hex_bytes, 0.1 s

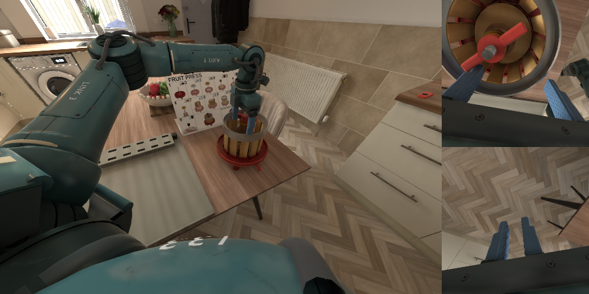R 430 229 121, 0 100 0, -90 0 43, 20. L 76 301 449, 0 100 0, 41 0 -91, 94. Base. Head 26 43. Camera 506, 0 68 73, 100 0 0

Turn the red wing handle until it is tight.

800800800800800800D1E8BF7A57FE7F580B7D9257800800800800800
